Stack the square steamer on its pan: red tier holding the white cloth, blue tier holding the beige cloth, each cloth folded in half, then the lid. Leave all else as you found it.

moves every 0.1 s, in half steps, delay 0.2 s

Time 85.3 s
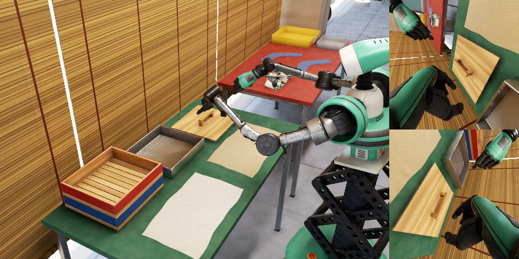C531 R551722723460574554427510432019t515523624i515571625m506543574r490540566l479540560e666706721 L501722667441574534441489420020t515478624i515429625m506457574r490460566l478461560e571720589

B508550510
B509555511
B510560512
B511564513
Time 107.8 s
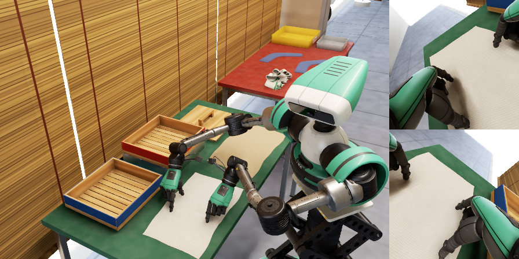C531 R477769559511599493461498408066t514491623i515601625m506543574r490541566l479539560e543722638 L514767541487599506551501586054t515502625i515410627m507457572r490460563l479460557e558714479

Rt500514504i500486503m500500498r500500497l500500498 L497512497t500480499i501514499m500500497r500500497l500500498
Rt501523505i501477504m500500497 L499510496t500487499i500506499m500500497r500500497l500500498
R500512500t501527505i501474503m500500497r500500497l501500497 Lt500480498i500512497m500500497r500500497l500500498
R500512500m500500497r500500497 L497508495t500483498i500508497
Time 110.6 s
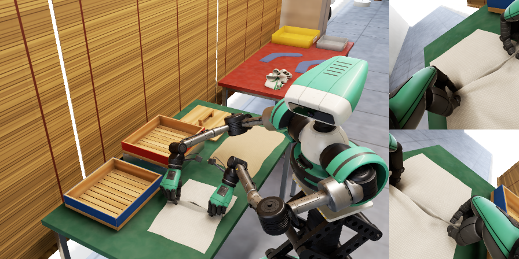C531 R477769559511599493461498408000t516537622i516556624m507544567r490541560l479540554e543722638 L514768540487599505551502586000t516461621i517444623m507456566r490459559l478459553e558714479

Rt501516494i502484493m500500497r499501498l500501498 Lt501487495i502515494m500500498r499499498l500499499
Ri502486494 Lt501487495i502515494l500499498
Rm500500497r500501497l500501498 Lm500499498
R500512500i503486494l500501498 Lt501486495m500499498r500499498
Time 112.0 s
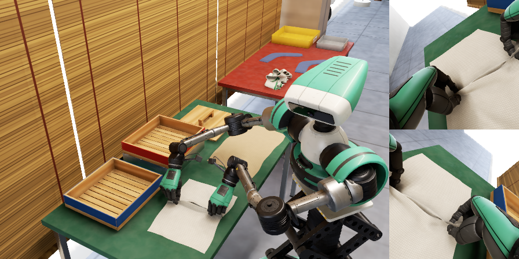C531 R477769559511599493461498408000t517539623i518553624m506545563r490543556l478542551e543722638 L514768540487599505551502586000t518459622i522445624m507455563r490457556l478459551e558714479

hold
R500502500 L499498498t500484494
R500488500 L499484498
R498462499 L496462499i497517492e490464497
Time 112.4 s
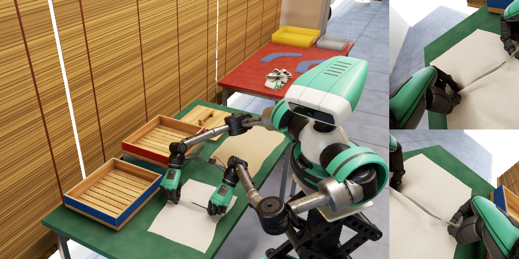C531 R477769559511599493461498408000t516539623i517553624m506545563r490543556l478542551e543722638 L514768540487599505551502586000t518459622i522445624m507455563r490457556l478459551e558714479

R500438500t501511496i502489496 L498444499t500491497i496511496e483436495
R502424501t500506498i501494498m500500499l500500499 L502430499501500498500t500496499i496506498e483422495
R502418501 L502422499e487416494
R500404500 L499408498501502498500t503493498i501509497e493402496
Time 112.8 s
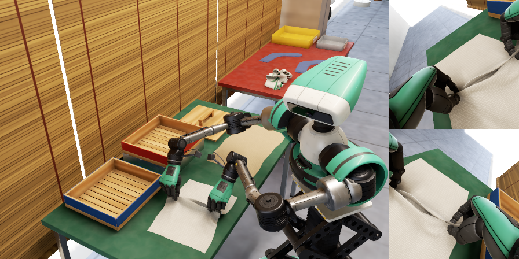C531 R477760559512599493461498408000t516539623i517554624m506545563r490543556l478542551e542719639 L514759540487599506551502586000t513459623i517445624m507455563r490457556l478459551e556703478

R500396500501498498500l501500500 L499400498t503490497i502511496e499390498
R500390500502496499500 L499392498501502498500t503488496i502513495e508382502
R502392499 L499390498t503493498i501507497e516388500
R501388498e486482490 L497390495500504500500t503491497i502510496e529386500
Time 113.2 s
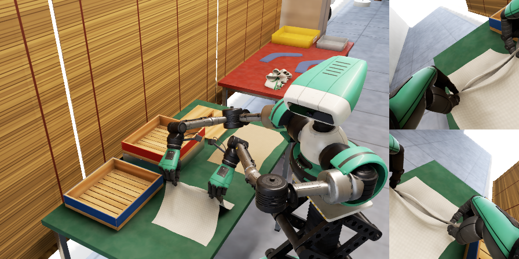C531 R477738559512599494462499408000t516539623i517554624m506545562r490543556l478542550e538712638 L514738540488599506552501585000t513460623i517446625m507455563r490457556l478459551e555680478

R499394496501502498500t500508498i501493498e475460477 L495396488500506500500t503493498i501508497e537396496
R494398484498508499500t500507498i501494498 L483398472498514501500t503492498i501509497e537422477
R493408471497518503500 L469408454497522503500t503493498i501508497e535452456
R491434458495526505500t500508497i501492497m500500501 L460434435496528505500
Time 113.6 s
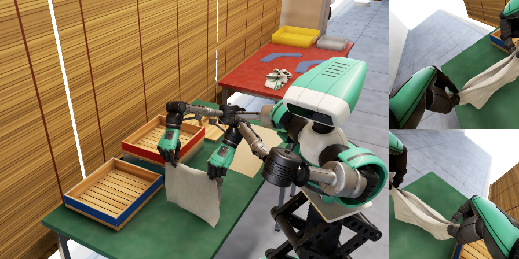C531 R477714558512599494461499408000t516539623i517554624m506545562r490543556l478542550e533703634 L513714538488599507556501583000t513460623i517445625m507455563r490457556l478459551e562658476

R486448453492532506500t500507498i501494498 L451450422496532507500
R485460450492536506500 L446458417495534509500t502492497i501509497
R487462451492536508500 L448462419493534510500t503489496i502512496
R489462451491536510500t500508497i501492497 L450464420493534510500t503487495i502514494
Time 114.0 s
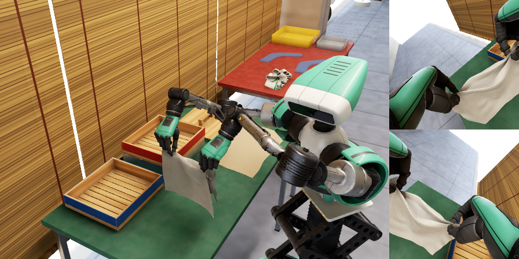C531 R474701549507599488443494418000t516539623i517554624m506545563r490543556l478542550e530698629 L503700524485599507573506569000t514460623i517445625m507455563r490457556l478459551e570656460

R491462450492536508500t501511496i502490496 L450464420495536509500t504485494i503516493
R489464449492536508500t501513495i502488495 L448464417495536509500t504482493i503518492
R487464449492536508500t502515494i503485494 L448464417495534511500t504480492i503520491
R489464451492536508500t502517493i503483493 L449466422495532509500
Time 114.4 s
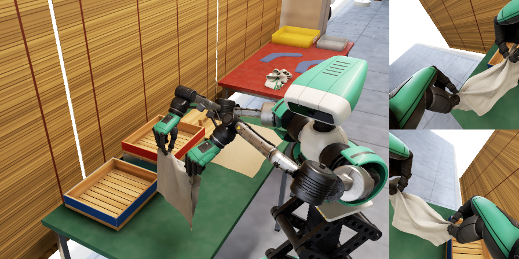C531 R471692538497598481424485437000t515539623i517554624m506545563r490543556l478542550e527695622 L492692506480598507587514547000t514460623i518446625m507455563r490457556l478459551e578660447

R490468456494532507500t502519492i503481491 L454468427495530509500
R493474467494526507500 L464476442496524507500
R496482478496518505500t500514495i500488495 L475484462496518505500
R499490489t500508497i499493497m500500499 L486490482
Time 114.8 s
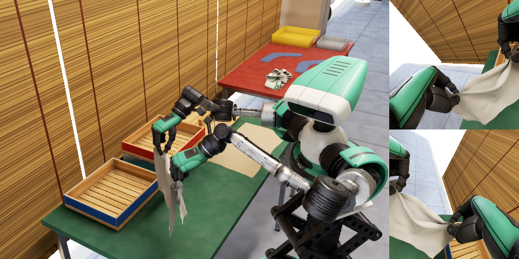C531 R468685528487597478411479459000t516539623i519553625m506545563r490543556l478542550e525691613 L481685489476597508594521525000t514460623i518446625m507455563r490457556l478459551e582665440

R499498498499502502500 Lt503483493i502517492
L501500502499500502500t502490497i501511496
Rt501508498 Lt502492498i500509497
Li501509497
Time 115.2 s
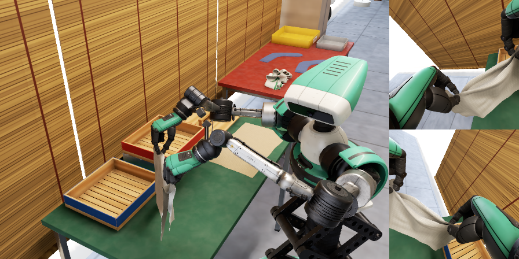C531 R467684525483596478410476464000t515539623i517553624m506545562r490543556l478542550e524690612 L479683485475596509595523519000t514460623i517446625m507455563r490457556l478459551e582666439

hold
Lt503491497 B500500498
B502499490
B504498478
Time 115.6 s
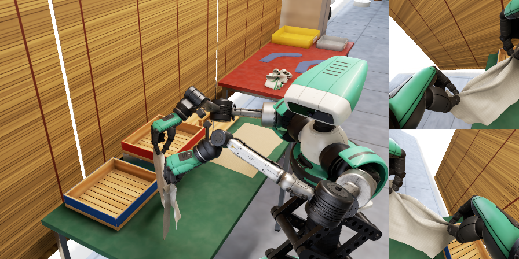C531 R467684525483596478410476464000t515539624i516554625m506545562r490543556l478542550e524690612 L479683486474596509595524519000t513460624i516446625m507455563r490457556l478459551e582666439

B505497467
B507496457
B509495448
B510494439
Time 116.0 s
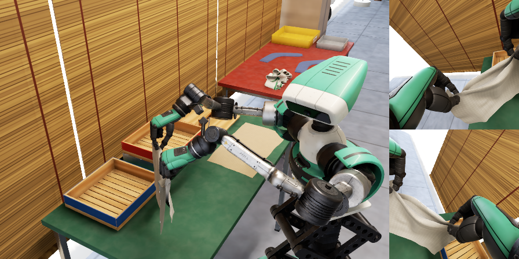C531 R464684538481596479407476471000t515539624i516554625m506545562r490543556l478542550e528690622 L472683497475596511596524512000t513460624i517446625m507455563r490457556l478459551e570666444

B511494432
R501498502 B512493427
B512493423
B513492422
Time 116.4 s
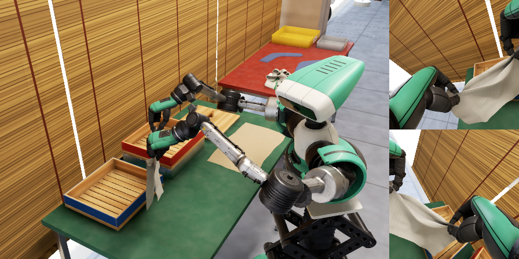C531 R460684570478596483404476489000t515539624i516554625m506545562r490543556l478542550e539690641 L460683529478596515597524493000t513460624i517446625m507455563r490457556l478459551e544666459

B513492422
B512493424
B511493427
B511493432
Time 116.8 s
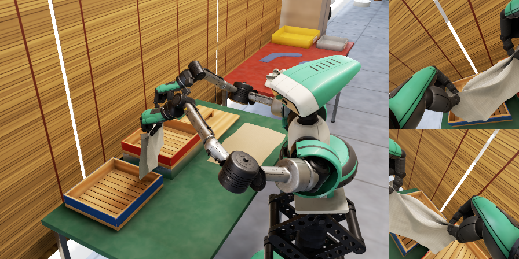C531 R464684615474596489404476515000t515539624i516554624m506545562r490543556l478542550e557690661 L453684575482596520592524468000t513460624i517446625m507455563r490457556l478459551e520666482

B510494439
B509496447
B507496457
B506497467
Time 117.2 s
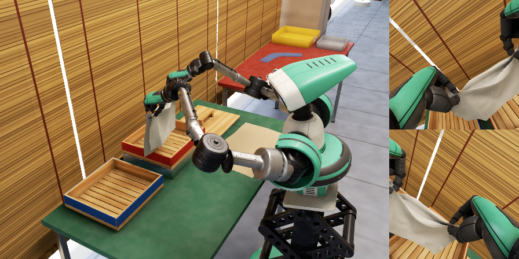C531 R473684643473596494408476531000t515539624i516553624m506545562r490543556l478542550e574690673 L456683605486596523585524453000t513460624i517446625m507455563r490457556l478459551e504666505

B504498478
L501498498 B502499490
hold
hold
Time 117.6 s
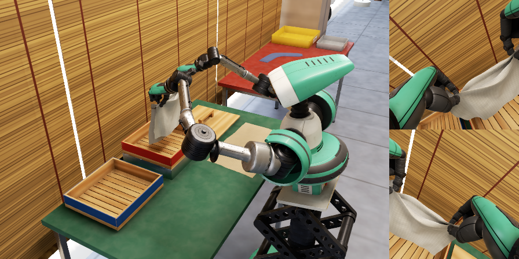C531 R479684657472596496411476539000t515539624i516553624m506545562r490543556l478542550e581690677 L459683620488596524581524446000t513460624i517446625m507455563r490457556l478459551e499666514

hold
hold
hold
hold
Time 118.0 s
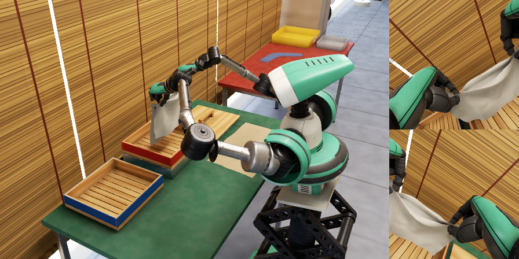C531 R479684656472596496411476539000t515539624i516553624m506545562r490543556l478542550e581690677 L459683620488596524581524446000t513460624i517446625m507455563r490457556l478459551e499666514

hold
hold
R487500511501500502500 L487498511503500503500
R470500525502502507500 L468500524505500505500
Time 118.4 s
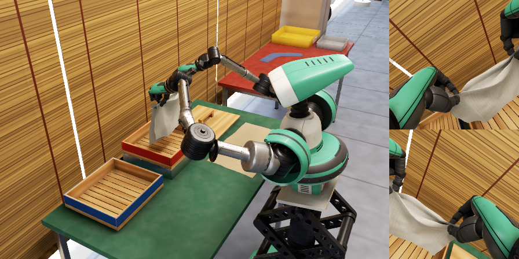C531 R479684656472596496411476539000t515539624i516553624m506545562r490543556l478542550e581690677 L459683620488596524581524446000t513460624i517446625m507455563r490457556l478459551e499666514

R449500540505504512500 L449502542507500510500
R434502550506504516500t501509497i501491497 L434504552511500513500t503490497i502511496
R427508554507506519500m500500501 L426508556512500516500t503487496i502513495e497514549
R426518556508506517500t501512496i502489496 L426516556512500516500t503485495i502515494e499516556
